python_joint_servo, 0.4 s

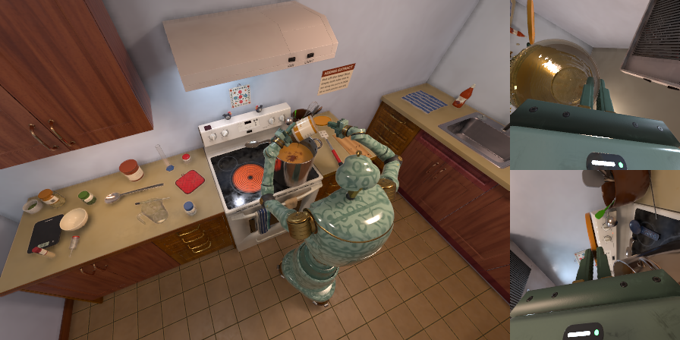R joints 64 60 -36 121 62 -72 -28, 579 -277 360, 95 19 -26, -26 -5 -97, 8. L joints 57 9 -21 95 -93 42 57, 564 5 457, 32 -85 43, 16 49 85, 7. Torso joints 374. Base. Camera -231 542 1234, 58 -20 -79, -37 -93 -3
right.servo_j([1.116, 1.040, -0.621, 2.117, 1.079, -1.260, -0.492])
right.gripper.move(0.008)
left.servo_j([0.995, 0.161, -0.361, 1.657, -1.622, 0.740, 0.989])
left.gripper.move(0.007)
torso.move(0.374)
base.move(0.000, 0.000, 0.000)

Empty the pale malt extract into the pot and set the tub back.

right.servo_j([1.116, 1.040, -0.620, 2.118, 1.079, -1.261, -0.491])
right.gripper.move(0.000)
left.servo_j([0.987, 0.156, -0.353, 1.661, -1.615, 0.734, 0.988])
left.gripper.move(0.000)
